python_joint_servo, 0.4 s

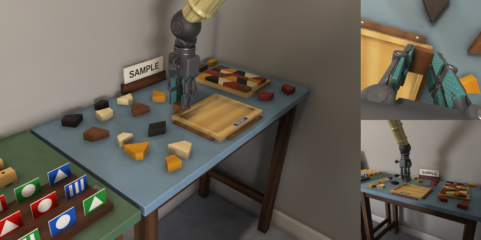R joints 145 -1 -12 107 13 -39 -85, 714 -323 71, 1 1 -100, 91 -41 1, 35. Torso joints 475. Camera 440 599 530, 25 -84 -48, -95 -31 4
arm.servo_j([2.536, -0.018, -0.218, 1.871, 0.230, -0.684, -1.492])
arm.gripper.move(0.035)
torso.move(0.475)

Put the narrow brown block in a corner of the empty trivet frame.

arm.servo_j([2.549, 0.001, -0.227, 1.900, 0.205, -0.671, -1.521])
arm.gripper.move(0.028)
